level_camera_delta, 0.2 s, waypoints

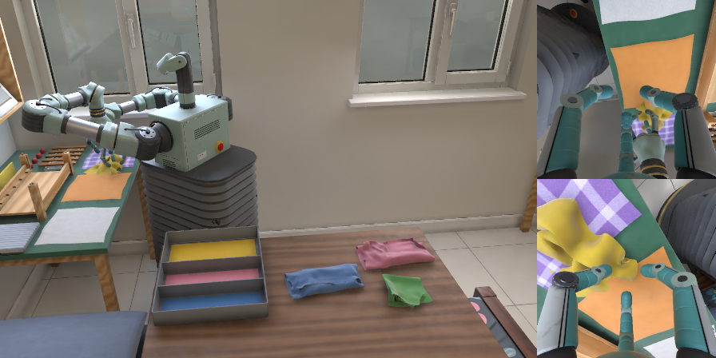R -741 915 1929, 0 100 0, 44 0 -90, 47, tips 0 -32 146, 27 16 146, -27 16 146. L -695 762 1735, 1 100 1, -91 1 -42, 45, tips 0 30 146, 26 -15 147, -27 -15 146. Base. Camera 973, -1 47 88, 100 2 0

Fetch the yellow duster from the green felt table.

R500523508500500500503t500498501i501501501m499501501 L500500500500500500499t500500500i500500500m500500500 B500500500
